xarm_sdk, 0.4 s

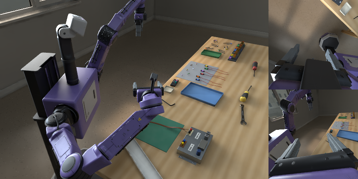R 448 -95 270, -19 96 -19, 98 20 1, 94. L 332 486 307, 0 0 -100, 0 -100 0, 94. Base. Camera 533 -900 796, -14 82 -56, 99 16 -2
right.set_servo_cartesian([448.4, -94.5, 269.7, 176.5, -78.7, 104.8])
right.set_gripper_position(850)
left.set_servo_cartesian([331.8, 485.5, 307.3, 179.9, 0.0, 0.0])
left.set_gripper_position(850)
base.move(0.0, 0.0, 0.0)

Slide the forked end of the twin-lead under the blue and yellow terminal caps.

right.set_servo_cartesian([447.0, -96.0, 270.3, 176.0, -78.8, 105.2])
left.set_servo_cartesian([332.4, 483.7, 308.3, 180.0, 0.0, 0.0])
base.move(15.1, 0.5, 3.6)
